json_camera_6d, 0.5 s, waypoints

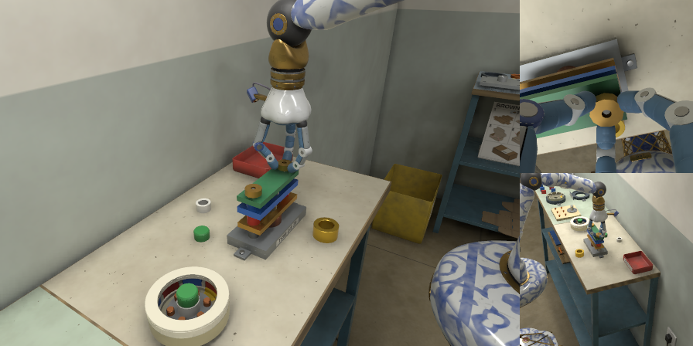R 47 -21 691, 0 88 48, 97 -11 20, 22, tips 0 -19 145, 16 10 145, -17 10 145. Base. Camera 431, 0 -88 -47
{"arm": {"position": [0.047, -0.021, 0.691], "rotation": [-0.230, -0.463, 0.856, 0.973, -0.107, 0.203], "gripper": 0.022, "thumb": [0.000, -0.019, 0.145], "index": [0.016, 0.010, 0.145], "middle": [-0.017, 0.010, 0.145]}, "base": [0.000, 0.000, 0.000]}

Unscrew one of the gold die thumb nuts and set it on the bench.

{"arm": {"position": [0.048, -0.022, 0.692], "rotation": [-0.973, -0.114, 0.198, 0.229, -0.463, 0.857], "gripper": 0.008, "thumb": [0.000, 0.002, 0.134], "index": [-0.010, -0.006, 0.127], "middle": [0.011, -0.006, 0.126]}, "base": [0.000, 0.000, 0.000]}
